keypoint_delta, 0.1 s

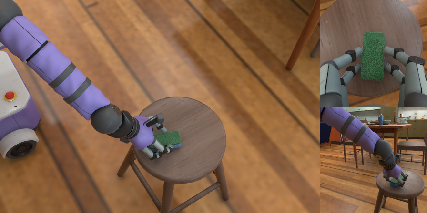R 22 1028 500, 55 82 16, 28 0 -96, 40, tips 18 -29 145, 18 28 145, -18 26 145, -18 -30 145. Camera 1504, 2 86 52, 100 -2 0

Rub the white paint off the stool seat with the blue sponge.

R507503498504501486495501514t500502499i500493498m500495499r500509498
